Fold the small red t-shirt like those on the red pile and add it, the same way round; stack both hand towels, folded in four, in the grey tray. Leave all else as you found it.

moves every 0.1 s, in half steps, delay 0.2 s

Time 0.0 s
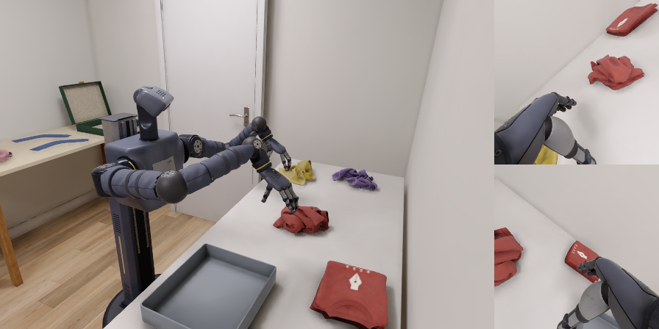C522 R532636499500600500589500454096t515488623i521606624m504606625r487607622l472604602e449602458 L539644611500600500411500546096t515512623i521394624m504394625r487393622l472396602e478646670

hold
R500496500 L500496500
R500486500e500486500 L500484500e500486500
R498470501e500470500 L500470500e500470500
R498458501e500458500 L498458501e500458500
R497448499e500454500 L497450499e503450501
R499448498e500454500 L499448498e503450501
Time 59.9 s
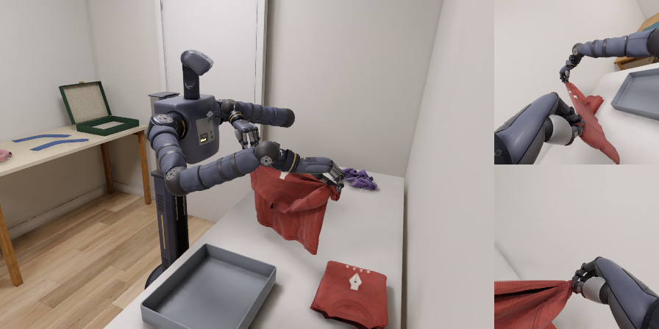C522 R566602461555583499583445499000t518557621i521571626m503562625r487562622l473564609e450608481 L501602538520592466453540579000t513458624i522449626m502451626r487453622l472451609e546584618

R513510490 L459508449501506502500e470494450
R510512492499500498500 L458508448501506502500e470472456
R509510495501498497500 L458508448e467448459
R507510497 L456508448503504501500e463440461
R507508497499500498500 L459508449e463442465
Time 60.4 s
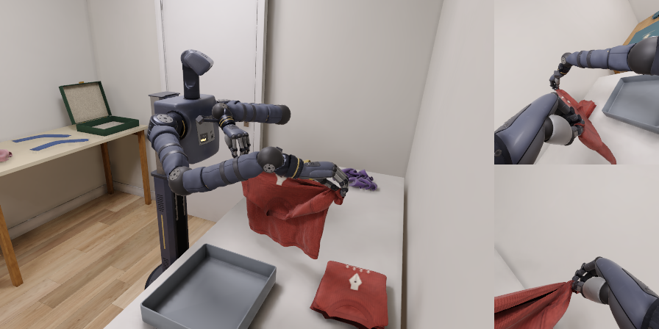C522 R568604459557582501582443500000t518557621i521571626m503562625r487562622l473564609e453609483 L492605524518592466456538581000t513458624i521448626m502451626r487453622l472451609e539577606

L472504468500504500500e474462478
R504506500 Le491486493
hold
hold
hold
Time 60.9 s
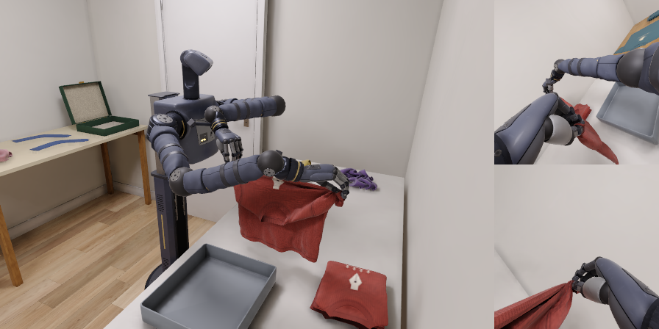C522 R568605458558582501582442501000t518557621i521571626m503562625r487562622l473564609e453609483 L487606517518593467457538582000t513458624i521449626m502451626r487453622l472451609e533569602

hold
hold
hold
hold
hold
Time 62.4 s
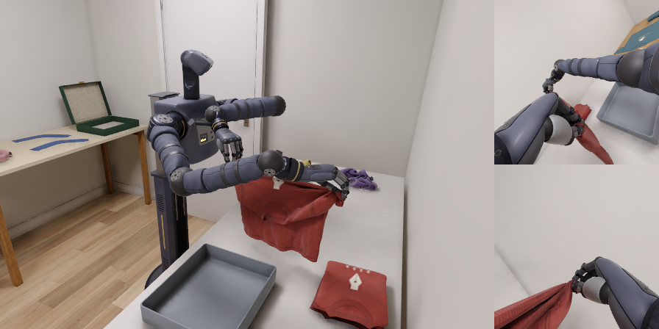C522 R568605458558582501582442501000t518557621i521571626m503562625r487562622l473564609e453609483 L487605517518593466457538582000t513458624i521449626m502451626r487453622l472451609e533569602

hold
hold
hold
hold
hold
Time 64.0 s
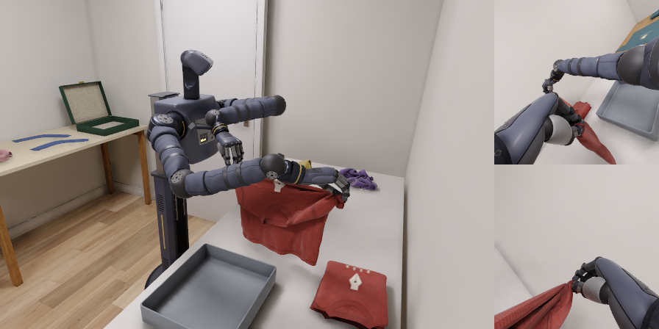C522 R571611463558582501582442501000t518557621i521571626m503562625r487562622l473564609e453612484 L488611520519593467455538581000t513458624i521449626m502451626r487453622l472451609e534569602

R521534533 L506532528503494501500
R522534534500498500500 L507532529503494503500
R523532536 L510532531503494503500
R521536537501498502500 L511534534503496501500e517530515
R522536539 L511534534503496501500e517544515
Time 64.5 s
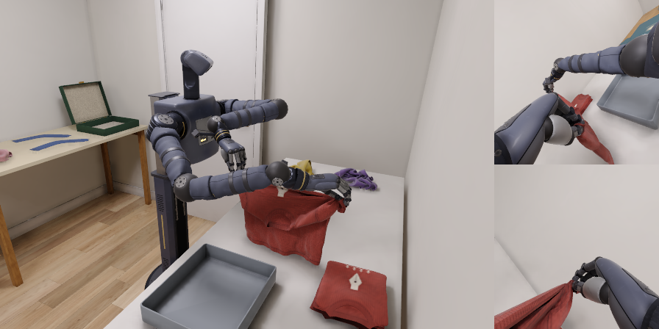C522 R576619471558582502582442502000t518557621i521571626m503562625r487562622l473564609e455617487 L491619526519593470449536579000t513458624i521449626m502451626r487453622l472451609e537574605

R523538538500498500500 L512536536503496501500e515554516
R523540538 L512540536503494503500e515548518
R524542540498498501500 L514542537503494503500e514532520
R525544542 L515542539503496503500
R525546542 L516544541505496502500
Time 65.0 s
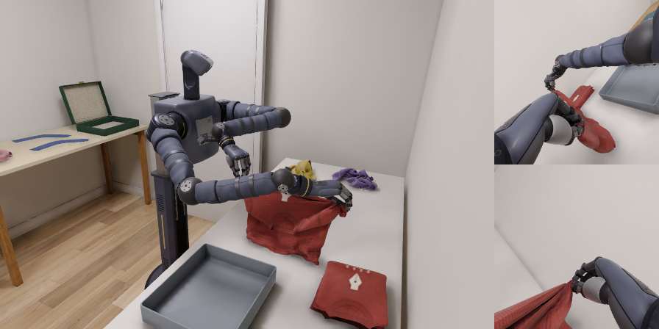C522 R581628481557582503582443504000t518557621i521571626m503562625r487562622l473564609e458621491 L496629535519594472445534576000t513458624i521449626m502451626r487453622l472451609e542585610

R526548544500500500500 L516548541505496502500
R526548544 L517548543503496503500
R524552544500500500500 L516550545503496503500e512522530
R524550546500498500500 L517550545503494503500
R526550546 L517550545505496502500
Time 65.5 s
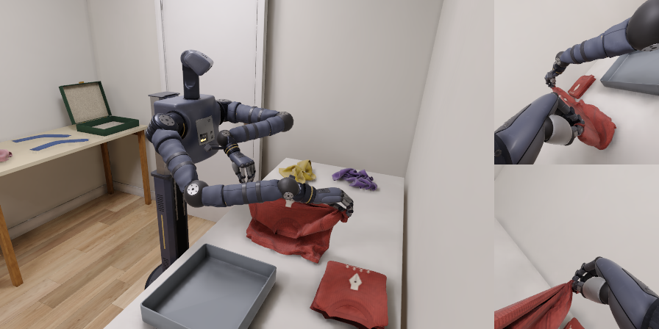C522 R587641492557582504582443505000t518557621i521571626m503562625r487562622l473564609e462627497 L502641546519595476441531575000t513458624i521449626m502451626r487453622l472451609e546591619

R526550546 L517550545505496502500
R526550546 L518550547503496503500e510520537
R526548546500500500500 L518548547503494503500
R526546546500498500500 L517546545503496503500
R524544544 L517546545503496503500
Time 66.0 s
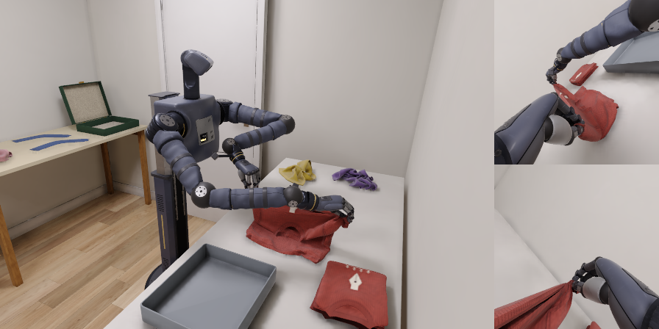C522 R593654504557582505582443506000t518557621i521571626m503562625r487562622l473564609e466632505 L508653558518596479436528572000t513458624i522449626m502451626r487453622l472451609e550597629

R524542544 L517544545503496503500
R526542544 L515544544506496504500e506514538
R526540544 L515542544506496504500e506508536
R526540544 L517540543504496505500e507508545
R526538546 L517540545504496505500e503510546
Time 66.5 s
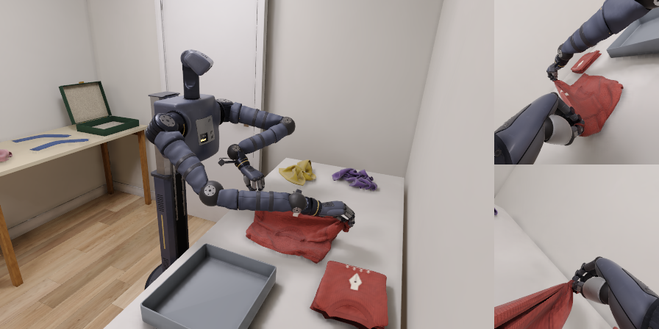C522 R598665515557582505582443507000t518557621i521571626m503562625r487562622l473564609e472634514 L513665569517597482433524570000t513458624i522448626m502451626r487453622l472451609e552602641

R524536546 L517542545506496504500
R524536544 L517540545506496504500
R526536544 L517538543504496505500
R525534542 L516538541504496505500
R523530538 L514536542504496505500
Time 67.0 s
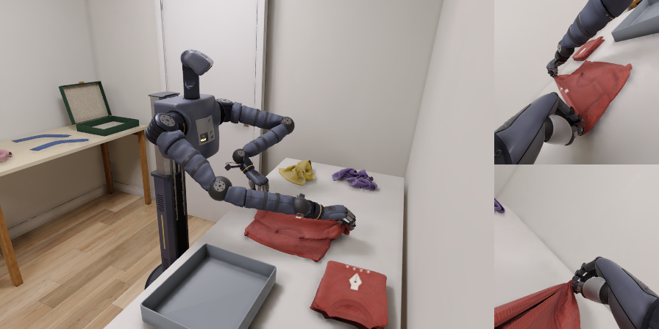C522 R604675526557582505582443507000t518557621i521571626m503562625r487562622l473564609e480633525 L519674580514598486429520567000t513458624i522448626m502451626r487453622l472451609e552604653

R515522528 L509524529503498503500
R507508517
L495504504
hold
L494504502
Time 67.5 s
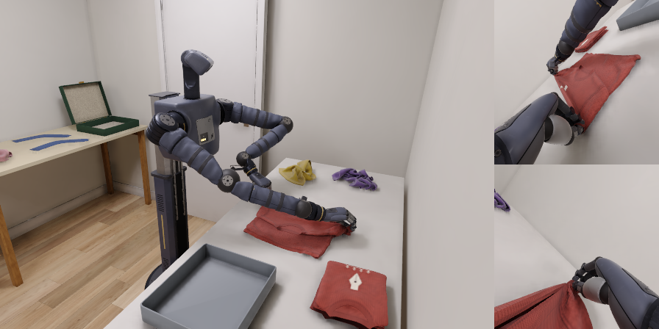C522 R607679531557582505582443506000t518557621i521571626m503562625r487562622l473564609e485631534 L522679586513598487427518566000t513458624i522448626m502451626r487453622l472451609e552605660

hold
hold
hold
hold
hold
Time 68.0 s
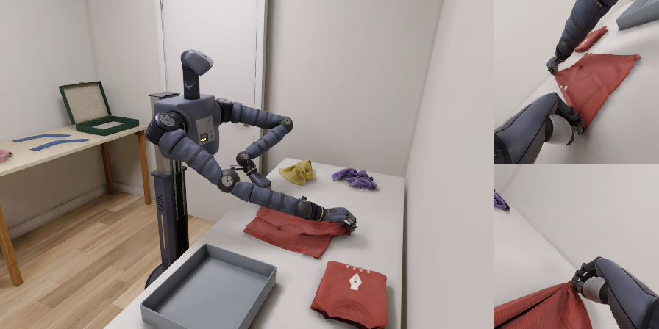C522 R607679531557582505582443506000t518557621i521571626m503562625r487562622l473564609e485631534 L522679586513598488427518566000t513458624i522448626m502451626r487453622l472451609e552605660

hold
R503498503e503494497
R503500503t500509495i499488497m501496498r500503500l500503500e504494499 L494506502t505481491i498511495m502503497r499494501l499495501
Rt498483503i500497499m501506500r500510500l500510500e504496500 L494508502t503503499i500492501m501490500r499485501l497485502
Rt497465504i500504500m501513500r500512500l500512500 Lt502521501i500480500m501477500r499478500l500475500
R501500504t497462502i500508500m500514500r500512500l500512500 Lt502527502i500480499m501478500r501480499l501480499
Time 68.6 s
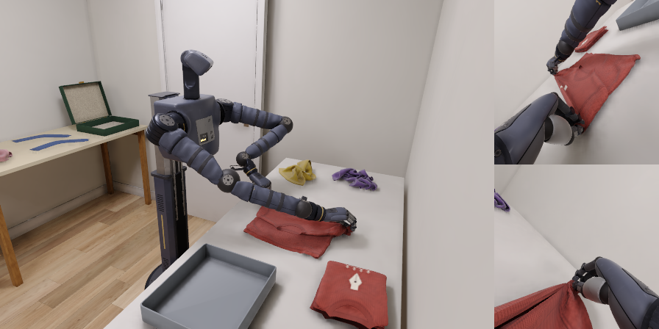C522 R607680531557582505582443506000t518556621i521571625m504562625r487564622l473566609e485630534 L522679586513598488427518566000t513457623i521446626m503449626r487450622l472448610e552606660

Rt499474500i500508500 L500504500i500484498m501485499l502490499
Rt500488499i500503500 Lt500509500i500493499m501494499r501493499l501494499
L500502500t500502500
Lr500498500
hold
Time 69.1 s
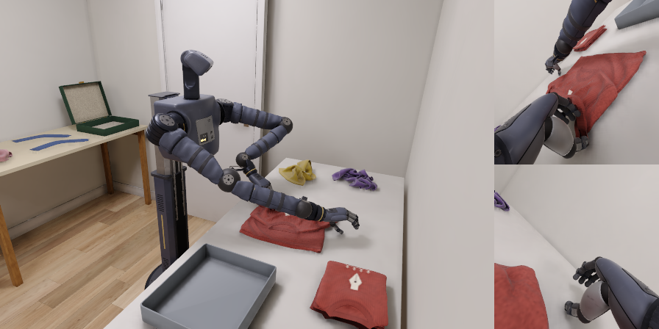C522 R607680532557582505582443506045t515517624i521577625m504577625r487577622l472579609e486630534 L521680586512598488427517567040t515481624i521426625m504426625r488426621l472425609e551606660

hold
R500496500 L500498500t499500500
R499484496 L499488498503504503500i499499500
R497470493 L501478497507508506500
R493472492 L500474496507508506500
R492478495 L499478496504506505500i501500500
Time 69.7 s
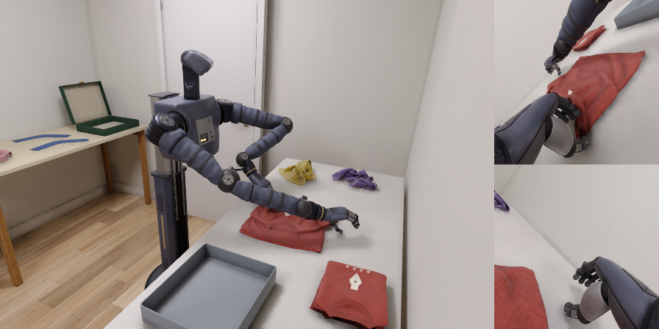C522 R607678531557582505582443507045t515517624i521577625m504577625r487578622l472579609e484629529 L521679586511599489429515568040t515481624i521425625m504426625r488425622l472423609e552603660

R493480498e489496472 L502482499503504503500i501501500
R496476500 L502484499503504503500
R495476493 L500484500503504503500
R495468491 L500480496503506503500
R488472485500504504500 L498478494503508503500
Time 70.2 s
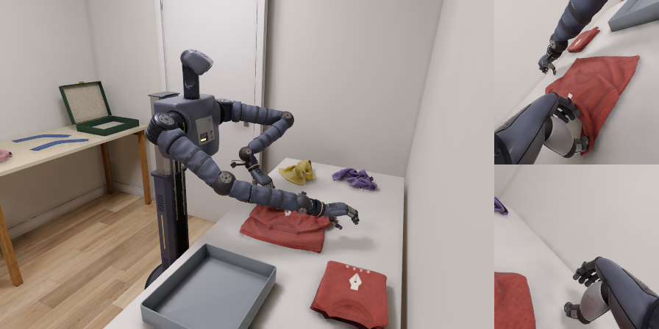C522 R606671530557582505582443507045t515517624i521577625m504577625r487578622l472579609e481629522 L521674585506600493432510572040t515481624i521426625m504426625r488425622l472423609e553597662

R487466477499510509500 L497474493503508503500
R484464470499512509500 L498474490503508503500
R480466465499512509500 L499476487503510503500
R478468459501512508500 L496478484503510503500e501470487
R476470454502512510500 L495480482503510503500e501468480
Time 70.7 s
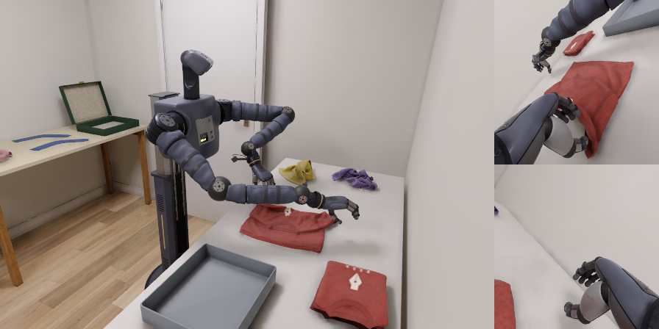C522 R602663524553585501585447501045t515517624i521577625m504577625r487578622l472579609e476634520 L521667584503600496437505577040t515481624i521426625m504426625r488425622l472423609e554591662

R472472451500510511500 L495484481503510503500e504476481
R471476447499510509500 L494486479503508503500
R469478443499510509500e482492464 L494486479503508503500
R471484447501510508500e482490464 L492490479503508503500
R481490469500506504500
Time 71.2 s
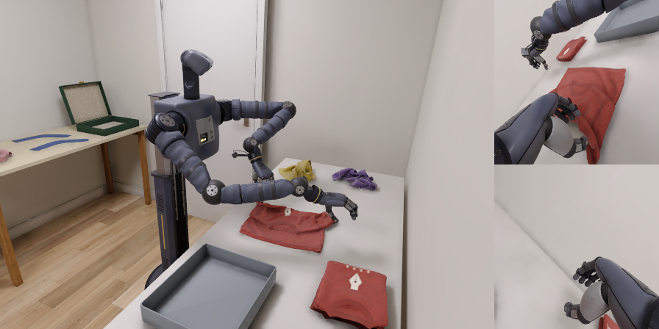C522 R595656511545589496589455492045t515517624i521577625m504577625r487578622l472579609e472633513 L519663579500600499444501583040t515481624i521426625m504426625r488425622l472423609e554584657

R495498491 L499500496500502500500
hold
L501500502
hold
hold
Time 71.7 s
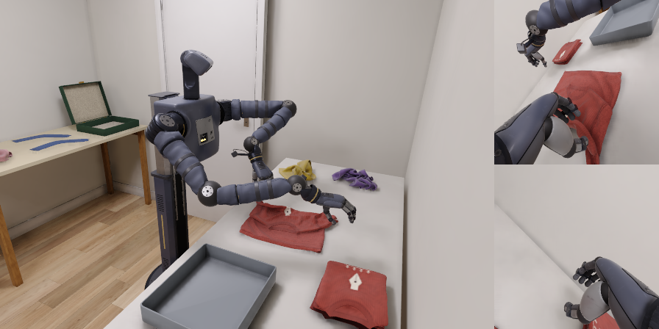C522 R592654505542590494590457489045t515517624i521577625m504577625r487578622l472579609e470633510 L519662577500600500446500584040t515481624i521426625m504426625r488425622l472423609e554583655

R499500498
hold
hold
hold
R484506498501492508500t500502500i500499500m500499500r500498500 L490502469500504500500
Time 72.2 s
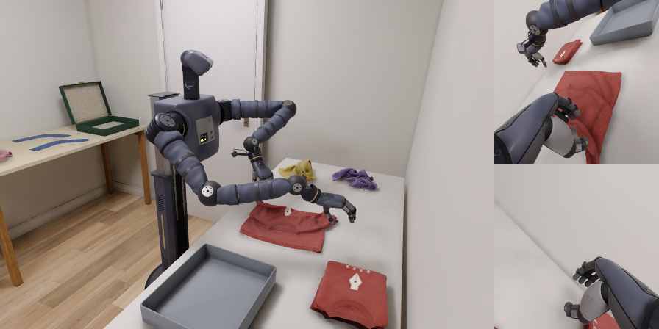C522 R592654505542590494590457489045t515517624i521577625m504577625r487578622l472579609e470633510 L519662576500600500446500584040t515481624i521426625m504426625r488425622l472423609e554583655

R468514495501486514500t500504500i500498500r500497500l500497500 L480504437500510500500
R464518490500484517500t501513498i500494499m500497499 L475506424502512499500e494502419
R465522492500482517500t500503500i500498500m500499500l500498500 L475508426502512499500e492498424
R469520497500482517500t500510498i500494499m500496499 L478512431500512500500e488508432
R470520501501482519500t499494501i500502501m500499501 L480514437498512501500e488512442
